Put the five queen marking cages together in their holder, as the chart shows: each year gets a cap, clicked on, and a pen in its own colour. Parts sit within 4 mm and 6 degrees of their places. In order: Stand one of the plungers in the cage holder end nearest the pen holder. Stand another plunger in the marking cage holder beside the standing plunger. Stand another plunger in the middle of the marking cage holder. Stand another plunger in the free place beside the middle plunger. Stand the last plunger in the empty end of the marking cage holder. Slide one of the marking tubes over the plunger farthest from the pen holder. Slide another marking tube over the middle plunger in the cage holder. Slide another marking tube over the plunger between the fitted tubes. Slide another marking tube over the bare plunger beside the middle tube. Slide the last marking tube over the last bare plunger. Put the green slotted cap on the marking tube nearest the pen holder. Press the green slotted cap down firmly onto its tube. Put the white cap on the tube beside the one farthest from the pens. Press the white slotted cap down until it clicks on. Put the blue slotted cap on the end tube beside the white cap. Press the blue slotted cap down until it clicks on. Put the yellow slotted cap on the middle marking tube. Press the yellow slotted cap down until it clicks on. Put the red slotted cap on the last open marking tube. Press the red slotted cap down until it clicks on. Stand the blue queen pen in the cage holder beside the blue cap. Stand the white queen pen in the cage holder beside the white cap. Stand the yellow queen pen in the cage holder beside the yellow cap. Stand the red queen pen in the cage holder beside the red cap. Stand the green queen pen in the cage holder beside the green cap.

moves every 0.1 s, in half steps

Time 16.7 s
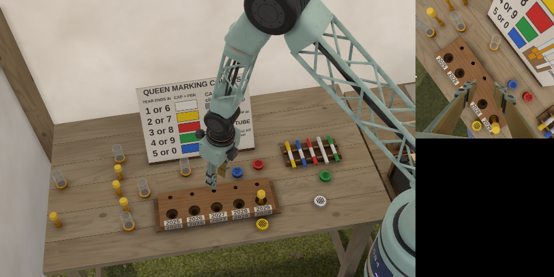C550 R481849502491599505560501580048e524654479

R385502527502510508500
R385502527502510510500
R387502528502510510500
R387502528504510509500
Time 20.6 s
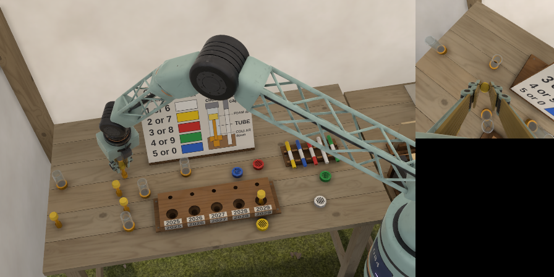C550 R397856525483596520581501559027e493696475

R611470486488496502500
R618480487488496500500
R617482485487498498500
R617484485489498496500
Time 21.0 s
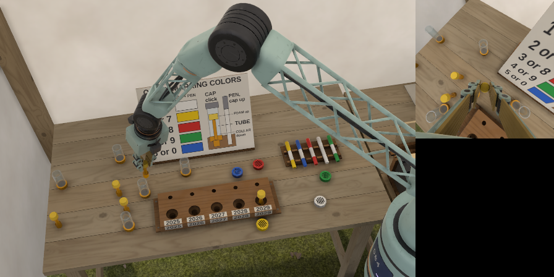C550 R421851521478596515579509561027e506677479

R617484481491498496500
R618486477495498495500
R615486473497498495500
R613486465
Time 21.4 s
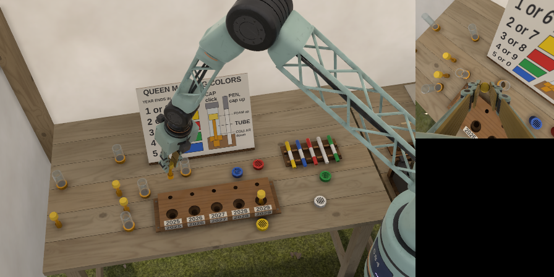C550 R445848516477597512578511562027e516664480

R611484462499496494500
R609484456
R607484452499496496500
R606486448499496496500
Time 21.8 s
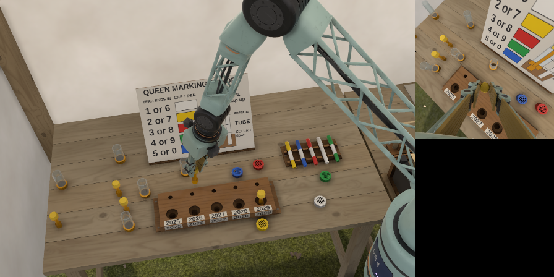C550 R467844507477597512576510564027e525653477

R604488447499494494500
R592492451499494494500
R583496455501496494500
R573502459503498493500
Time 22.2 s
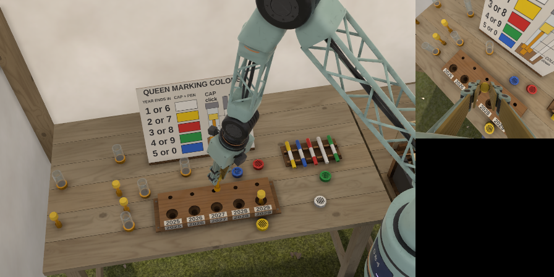C550 R487842496477597512574509567027e531646473

R568512462507498493500
R565522467508500490500
R556534473509500492500
R539550482507500493500
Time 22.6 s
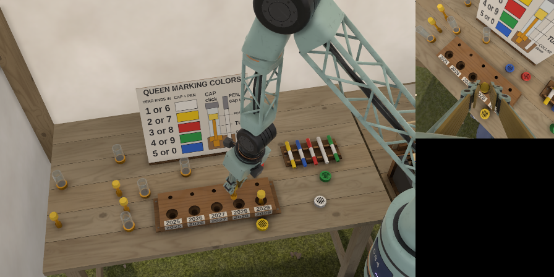C550 R500846489481597517574502568027e528647469

R520558490
R507548495
R504526497
R500510500
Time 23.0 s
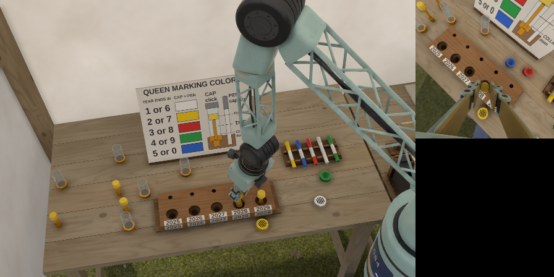C550 R502855488483597519574500568027e520655471

hold
R500500500
hold
R500502500500500502500
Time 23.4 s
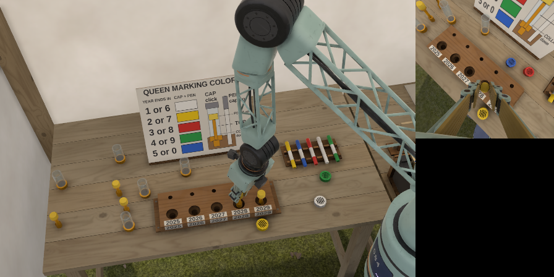C550 R502856488483597518574500568027e519656471

R500506502503500504500
R500508502
R500508502502500502500
R500508500
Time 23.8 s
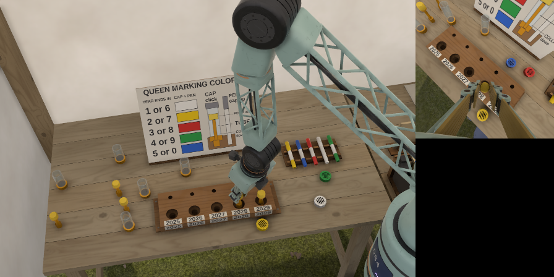C550 R502857488481596520574500568027e518657472

R500510500
R500510500
R500510500
R500508500
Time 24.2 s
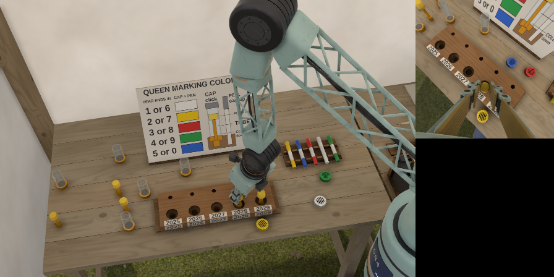C550 R502859488481596520574500568027e516660472

R500508500
R500506500
R500504500
hold
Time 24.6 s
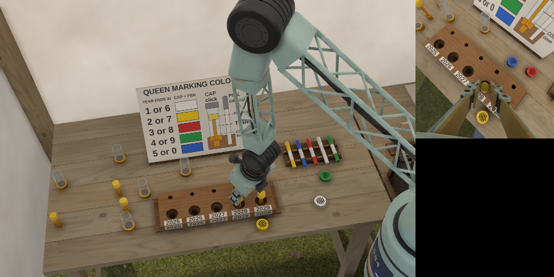C550 R502860488481596520574500568027e515661472

hold
R500500500500500500510
R500500500500500500509
hold
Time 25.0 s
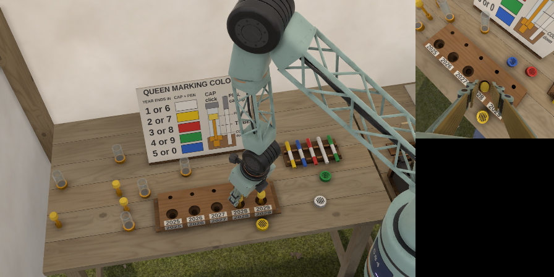C550 R502860488481596520574500568037e515661473

hold
R500498500500500500512
R500488500
R498474500
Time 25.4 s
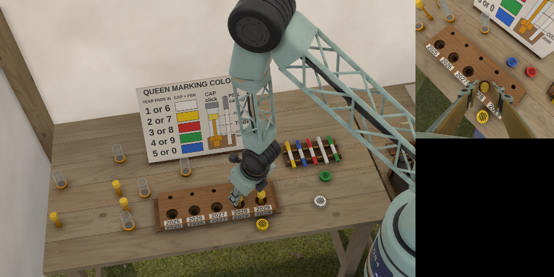C550 R502859488481596520574500568040e516660472

R486454503496498501500
R468442504492494502500
R451450510490492500500
R441470510490490500500
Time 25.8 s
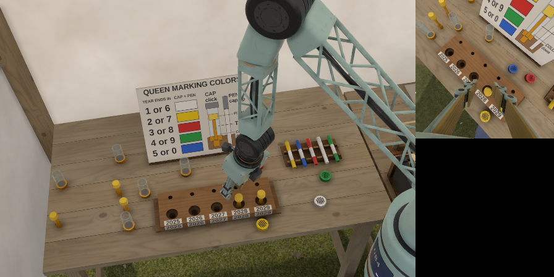C550 R495849489480597515571504571048e525650470

R433482511490488500500
R422486516491488498500
R408490518495486495500
R394500519499486494500
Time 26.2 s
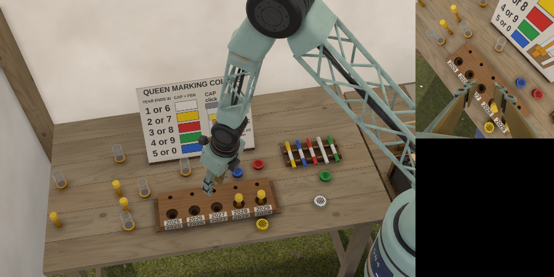C550 R478846493483598508564505577048e525650471

R389504518499484494500
R391504516499486494500
R389506516499486496500
R389508516499486496500
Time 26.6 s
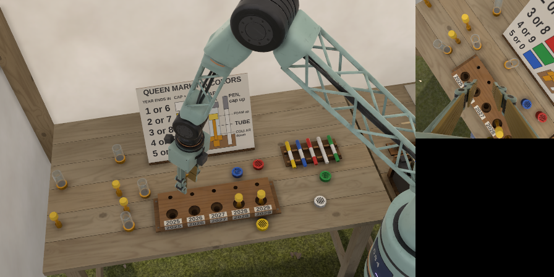C550 R455847497489599505556502583048e517658470

R391506517500486498500
R390506520500486498500
R391506517500486498500
R391506517497486496500
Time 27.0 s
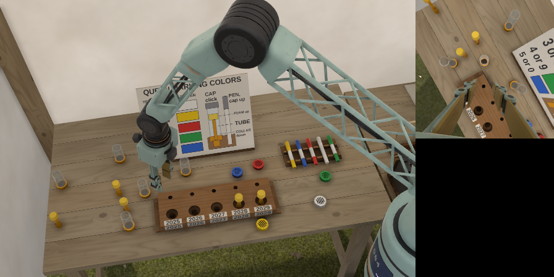C550 R433848501494600503547500588048e507670471

R392506519497488496500
R392508519500488498500
R391508517500488498500
R391510517500488498500
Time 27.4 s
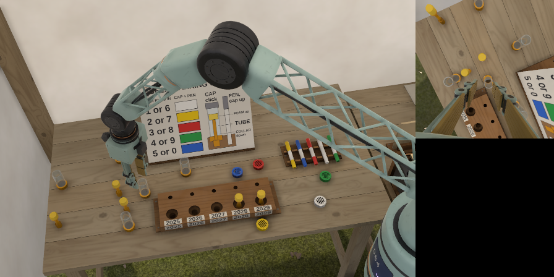C550 R411849505500600500539500592048e497686472

R393510517498490500500
R405514515500492502500
R421514514501494504500
R447518509
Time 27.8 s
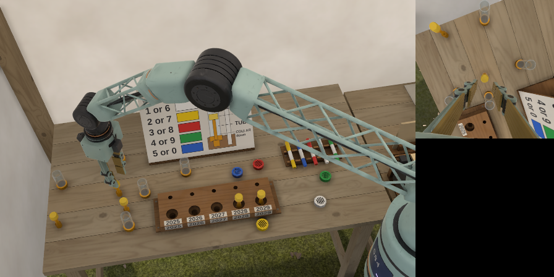C550 R392851508503600499534500594048e488707473

R473520505
R492516502
hold
hold
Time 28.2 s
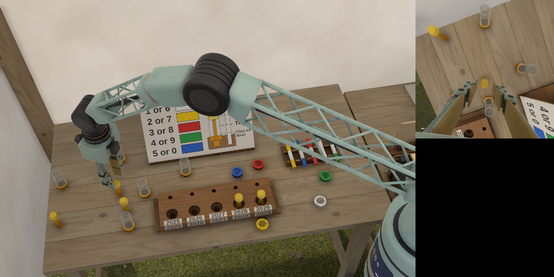C550 R391854509501600500534500594048e486711474

hold
R498512500
R498524498
R498536498
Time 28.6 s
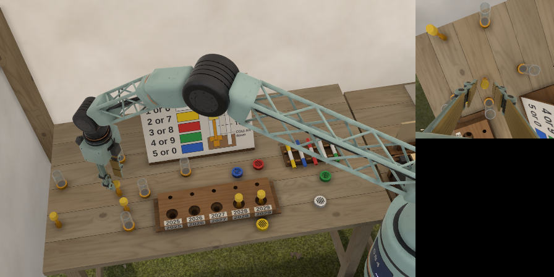C550 R390857508500600500534500594048e486711474

R500538500
R500530500
R500520500500500500472
R500510500
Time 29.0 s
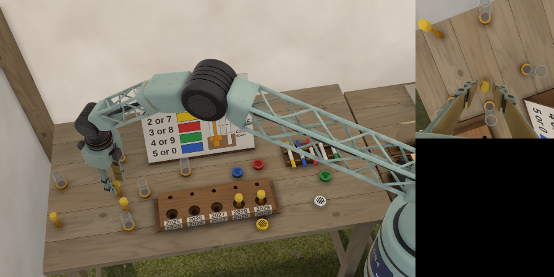C550 R390862508500600500534500594047e485716474

hold
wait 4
R500500500500500500493
hold
hold
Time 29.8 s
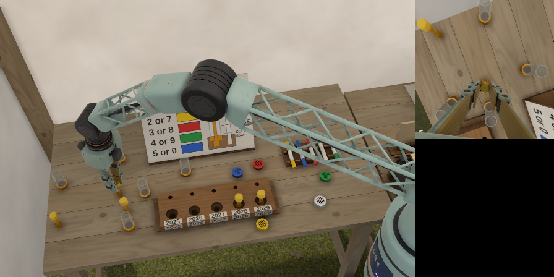C550 R390863509500600500534500594027e485716474

R500486500
R502466500
R508434498
R519414494
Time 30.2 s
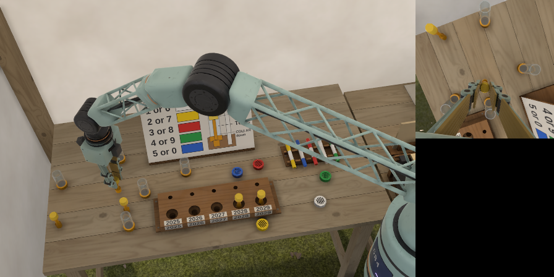C550 R391854508499600500534500594027e486711474

R541406490
R564414485500502498500
R588438481
R603462475497502496500
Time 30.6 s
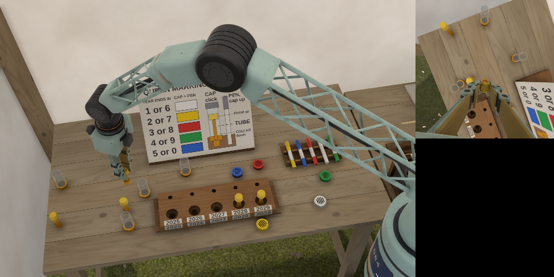C550 R406839505498600501535500594027e496688471

R611486474497502495500
R613500473
R613506472498502492500
R613510472499504494500
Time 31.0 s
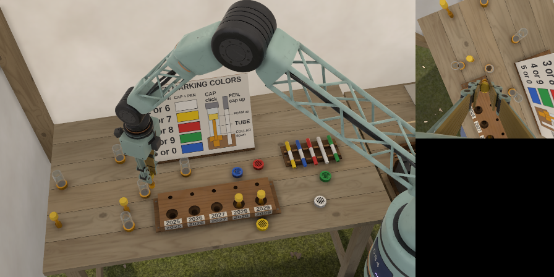C550 R426838500498600500536500593027e506671469

R613508472
R613510473
R613508473
R613510473497502495500
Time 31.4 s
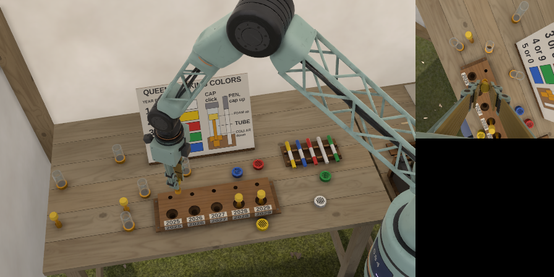C550 R452840493498600501538500593027e515659468

R613512473
R611518474499502494500
R605526475499502494500
R595536475499502494500
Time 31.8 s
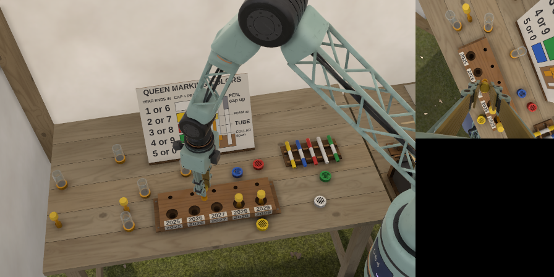C550 R475845488498600500539500592027e521653468

R568548482
R539554490
R514546497
R504532499
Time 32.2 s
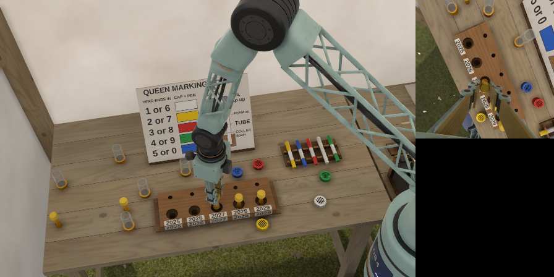C550 R482854486501600500540500592027e517658470

R500514500
hold
hold
hold
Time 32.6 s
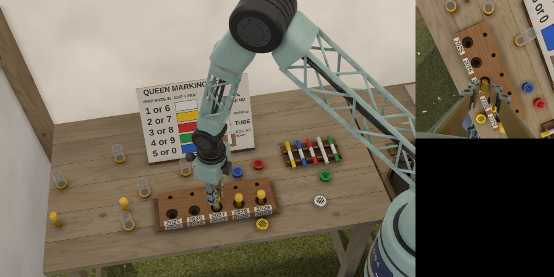C550 R482855486500600500540500592027e516659471

R500502500
R500506502498500500500
R500508502
R500510502
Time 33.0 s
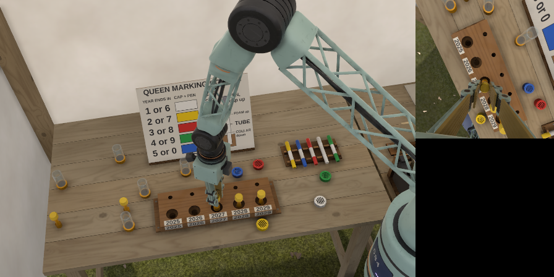C550 R482857486500600499539501592027e516660472

R500512500
R500512500
R500512500
R500510500
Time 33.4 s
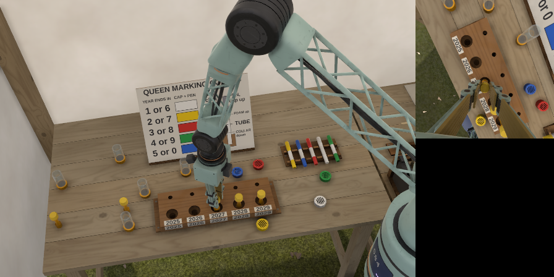C550 R482859486500600499540501592027e514662473

R500512500
R500512500
R500508500
hold
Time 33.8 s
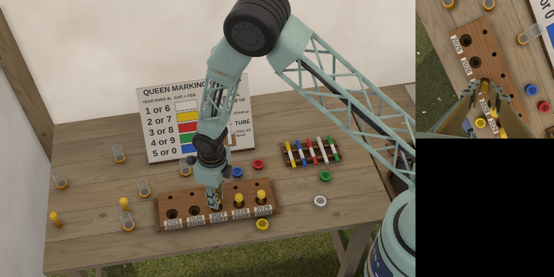C550 R482861486500600499540501592027e513663473

hold
R500500500
hold
hold
hold
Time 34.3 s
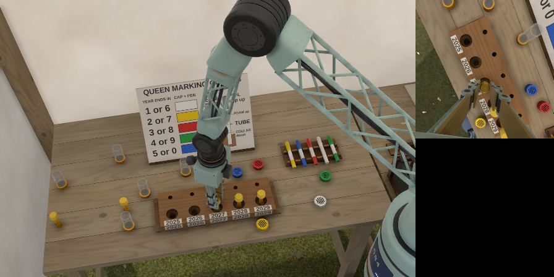C550 R482861486500600499540501592027e513663473

R500500500500500500510
R500500500500500500509
hold
hold
R500496500500500500512
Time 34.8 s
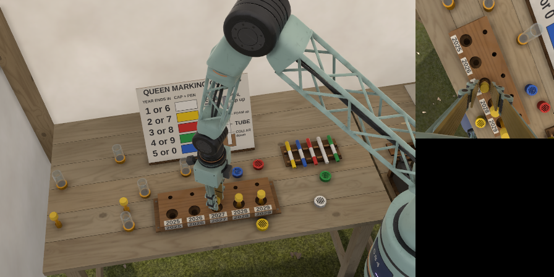C550 R482861486500600499540501592036e513663473

R500484500
R492470500500502500500
R474458501500504500500
R445456503500506500500
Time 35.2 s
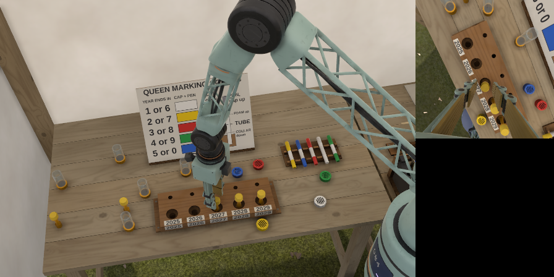C550 R480855486500600499541501591048e516660471

R417464502500510500500
R398480502500516500500
R389494504500518500500
R387498504500516500500
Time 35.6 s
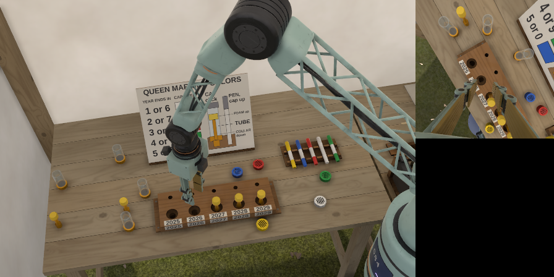C550 R460850487501600499550500587048e512662467

R387500504500516502500
R386502502501516504500
R389502504501518504500
R387502504501518504500
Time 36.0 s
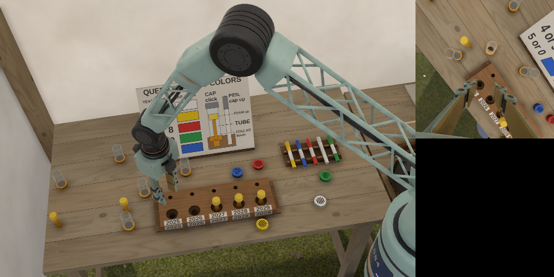C550 R437850488502600499560500580048e504672465

R388504502501516506500
R388504502501516506500
R389504504503516505500
R397508504503514505500
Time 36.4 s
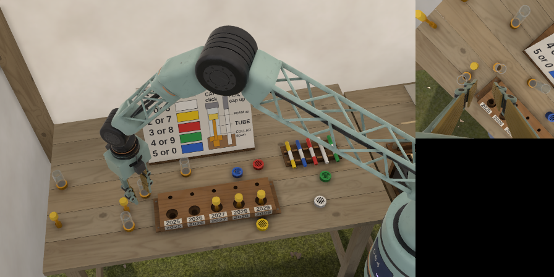C550 R414850489502600499569499572048e495685464

R413512503501510506500
R435514503
R462518502
R485518499
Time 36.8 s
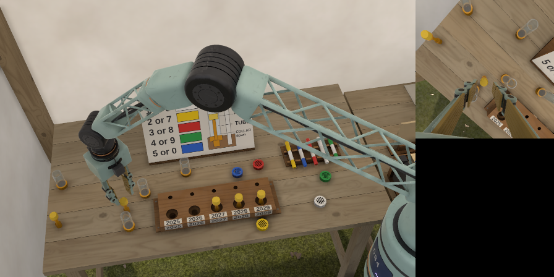C550 R400852490502600499572499569048e489696463

R498510500
hold
hold
R500500500
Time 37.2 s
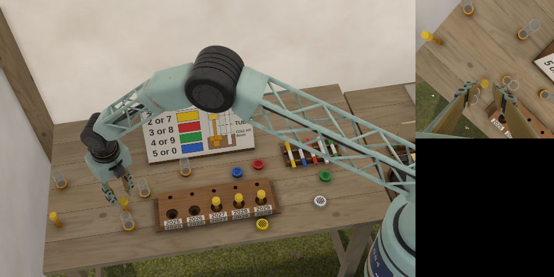C550 R400854490500600500572500569048e489696463

R500506500
R498516502
R498526502
R498536502
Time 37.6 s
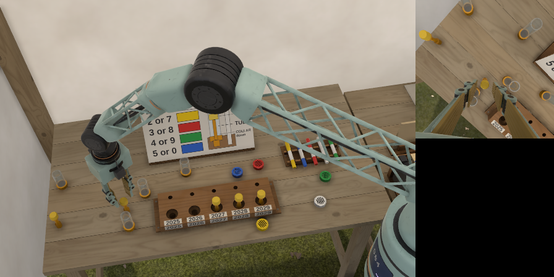C550 R400857490500600500572500569048e488698464

R498536500
R498528500
R500516500500502500472
R502508500
